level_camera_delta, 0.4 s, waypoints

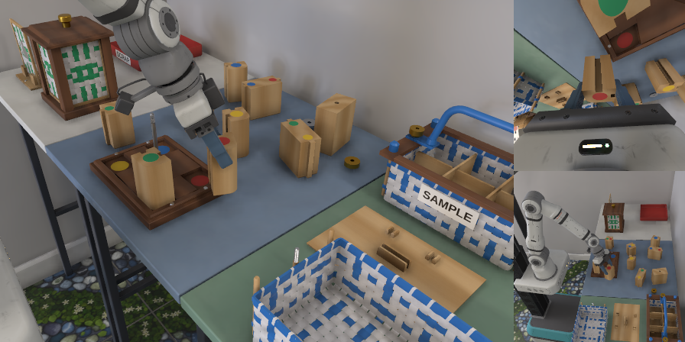R -52 398 635, 41 91 10, -25 0 97, 52. Base. Camera 517, 1 57 82, 100 -2 0

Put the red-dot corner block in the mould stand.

R461497543501453500491 B500500500
